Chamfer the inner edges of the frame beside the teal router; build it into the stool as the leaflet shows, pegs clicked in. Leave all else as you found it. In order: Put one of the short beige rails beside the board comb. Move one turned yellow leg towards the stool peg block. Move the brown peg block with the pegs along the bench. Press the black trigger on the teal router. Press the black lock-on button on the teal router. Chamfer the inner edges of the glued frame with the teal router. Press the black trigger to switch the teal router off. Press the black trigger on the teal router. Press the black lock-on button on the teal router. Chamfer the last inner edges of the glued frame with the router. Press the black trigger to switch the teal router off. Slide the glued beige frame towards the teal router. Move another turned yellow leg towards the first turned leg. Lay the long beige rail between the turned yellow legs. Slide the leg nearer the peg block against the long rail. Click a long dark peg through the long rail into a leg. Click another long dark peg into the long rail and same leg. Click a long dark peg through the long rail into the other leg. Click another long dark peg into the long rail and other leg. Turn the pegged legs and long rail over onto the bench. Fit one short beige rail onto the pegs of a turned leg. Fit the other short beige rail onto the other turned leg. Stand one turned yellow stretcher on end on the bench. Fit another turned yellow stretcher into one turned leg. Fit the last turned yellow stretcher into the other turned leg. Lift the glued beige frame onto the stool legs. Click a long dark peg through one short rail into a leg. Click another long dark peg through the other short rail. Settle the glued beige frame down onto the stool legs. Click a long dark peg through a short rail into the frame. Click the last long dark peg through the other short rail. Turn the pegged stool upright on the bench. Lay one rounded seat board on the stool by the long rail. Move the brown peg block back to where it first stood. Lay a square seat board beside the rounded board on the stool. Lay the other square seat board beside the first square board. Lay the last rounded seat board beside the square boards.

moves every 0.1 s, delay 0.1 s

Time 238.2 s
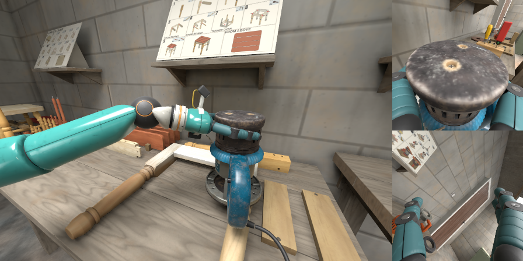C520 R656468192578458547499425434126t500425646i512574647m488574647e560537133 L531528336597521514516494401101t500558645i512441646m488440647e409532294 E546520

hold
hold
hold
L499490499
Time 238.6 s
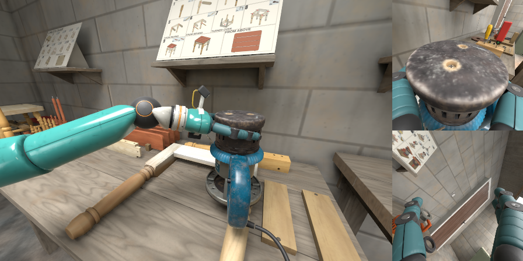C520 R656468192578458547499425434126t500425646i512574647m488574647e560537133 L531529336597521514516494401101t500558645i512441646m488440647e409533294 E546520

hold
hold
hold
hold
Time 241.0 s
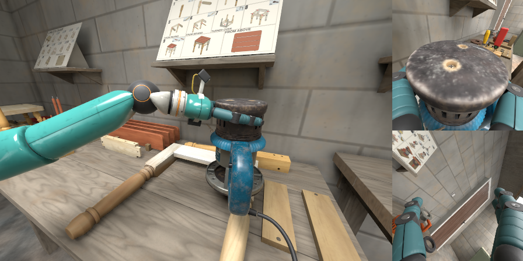C520 R656468192578458547500425434126t500425646i512574647m488574647e560537133 L531520336597521514516494401101t500558645i512441646m488440647e410531297 E546520

L499484499
hold
hold
hold
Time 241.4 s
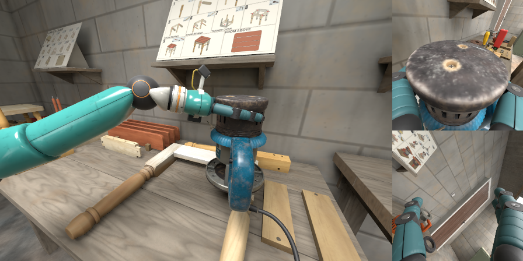C520 R656468192578458547500425434126t500425646i512574647m488574647e560537133 L531518336597521514516494401101t500558645i512441646m488440647e410531297 E546520

hold
hold
hold
hold
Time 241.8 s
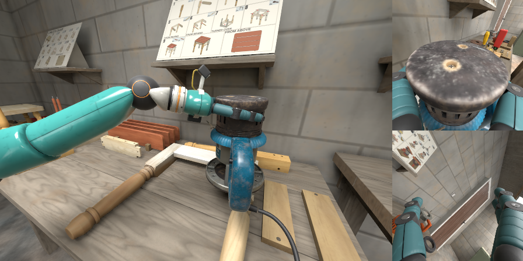C520 R656468192578458547500425434126t500425646i512574647m488574647e560537133 L531518336597521514516494401101t500558645i512441646m488440647e410531297 E546520

hold
hold
hold
hold
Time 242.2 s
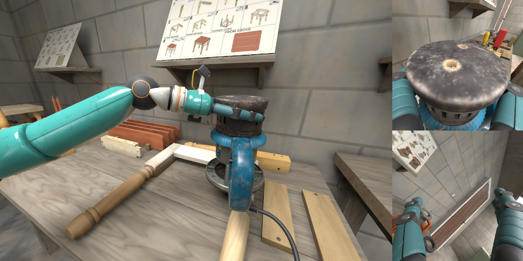C520 R656468192578458547500425434126t500425646i512574647m488574647e560537133 L531518336597521514516494401101t500558645i512441646m488440647e410531297 E546520

hold
hold
hold
hold
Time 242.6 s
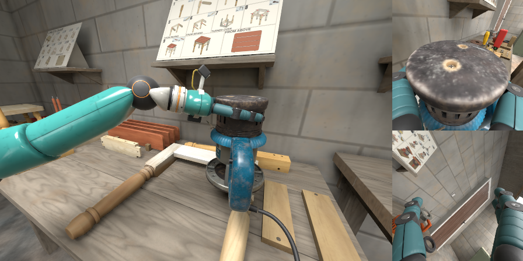C520 R656468192578458547500425434126t500425646i512574647m488574647e560537133 L531518336597521514516494401101t500558645i512441646m488440647e410531297 E546520

hold
hold
hold
hold
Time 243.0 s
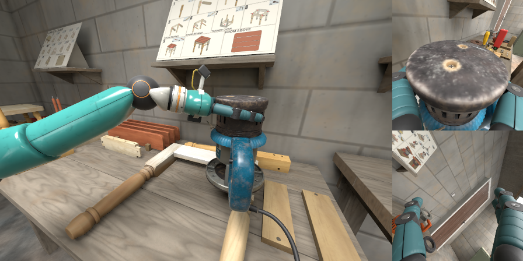C520 R656468192578458547500425434126t500425646i512574647m488574647e560537133 L531518336597521514516494401101t500558645i512441646m488440647e410531297 E546520

L504488498
L509488496499501500500
L514488494498502500500
L516489493498503500500
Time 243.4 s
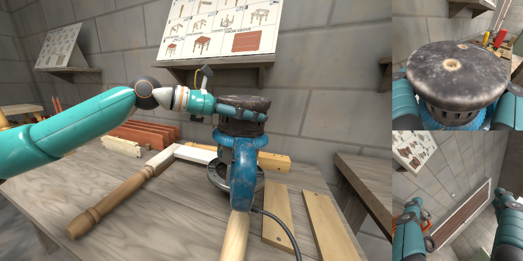C520 R656468192578458547500425434126t500425646i512574647m488574647e560537133 L533518335597521514515495401101t500558645i512441646m488440647e412531298 E546520

L517489493499503500500
L517488493499502500500
L518488493499502500500
L518488492499502500500
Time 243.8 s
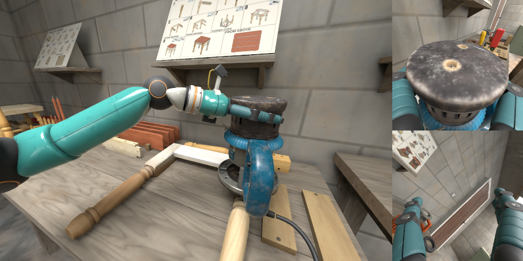C520 R656468192578458547500425434126t500425646i512574647m488574647e560537133 L540518333597522510511495401101t500558645i512441646m488440647e419533301 E546520

L517488493499502499500
L517488493499503499500
L517488493499503500500
L517487492499502500500
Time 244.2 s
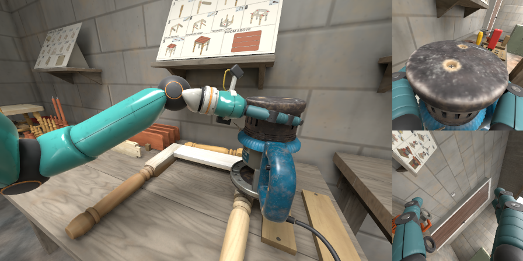C520 R656468192578458547500425434126t500425646i512574647m488574647e560537133 L548518330598521506507495400101t500558645i512441646m488439647e426534303 E546520

L517487493499502500500
L517488493499503500500
L518487493
L518487493499502500500
